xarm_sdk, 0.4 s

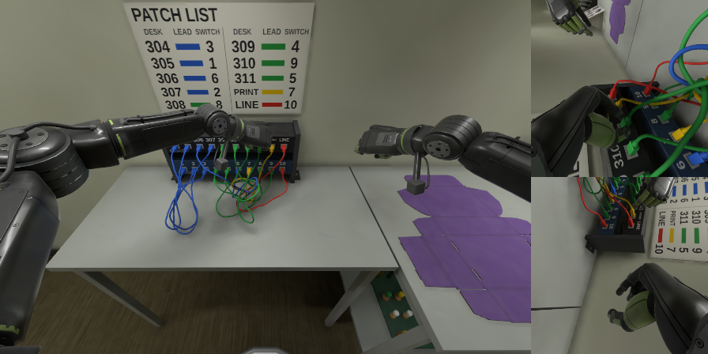R 589 -310 1010, 63 -33 -70, 45 89 -1, 15, tips 15 26 124, 15 68 125, 6 44 74, -10 40 66, -21 39 59. L 664 19 985, 68 -1 -73, 1 100 0, 1, tips 18 -35 124, 19 -58 126, 7 -45 63, -10 -43 56, -22 -42 52. Base. Head 0 42. Camera 105 -1 1349, 75 0 -66, 0 -100 0
right.set_servo_cartesian([589.2, -310.0, 1010.0, -179.5, 45.3, 153.3])
right.set_gripper_position(133)
right.move_thumb(14.8, 25.8, 124.3)
right.move_index(15.3, 68.2, 125.4)
right.move_middle(6.1, 43.5, 74.0)
right.move_ring(-9.9, 40.5, 66.1)
right.move_little(-21.0, 38.9, 59.4)
left.set_servo_cartesian([663.8, 18.7, 984.9, 179.7, 43.1, 179.1])
left.set_gripper_position(13)
left.move_thumb(17.6, -35.3, 124.5)
left.move_index(19.3, -58.3, 125.9)
left.move_middle(6.6, -45.3, 63.2)
left.move_ring(-9.8, -42.5, 56.2)
left.move_little(-22.2, -41.9, 51.6)
base.move(0.0, 0.0, 0.0)
head.move(0.0, 41.6)

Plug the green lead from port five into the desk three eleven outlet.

right.set_servo_cartesian([589.9, -310.3, 1009.4, -179.5, 45.3, 153.3])
right.move_thumb(14.9, 25.9, 124.3)
right.move_index(14.5, 68.5, 125.2)
right.move_middle(5.7, 43.5, 73.4)
right.move_ring(-9.9, 40.4, 65.9)
right.move_little(-20.7, 39.0, 59.5)
left.set_servo_cartesian([665.0, 19.7, 983.4, 179.6, 43.3, 179.0])
left.set_gripper_position(4)
left.move_thumb(16.6, -50.2, 119.6)
left.move_index(18.6, -43.2, 120.8)
left.move_middle(6.6, -45.3, 63.1)
left.move_ring(-9.8, -42.6, 55.6)
left.move_little(-21.8, -41.9, 51.7)
